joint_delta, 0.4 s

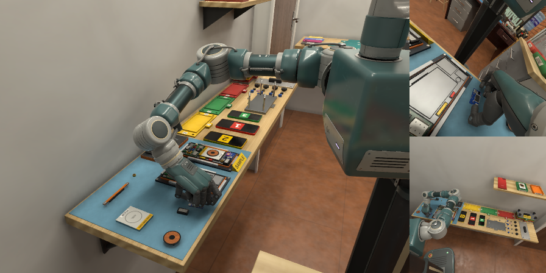R joints 87 23 -106 91 124 -80 -106, 406 9 806, 0 0 -100, -97 24 0, 28, tips 17 17 106, 16 76 108, 6 43 74, -10 40 66, -22 39 59. Torso joints 619. Base. Camera 332 595 1325, 8 -87 -48, -100 -9 0

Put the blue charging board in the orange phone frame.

R490498498494492505495501t500500500i500500500m500500500r500500500l500500500 B500500500
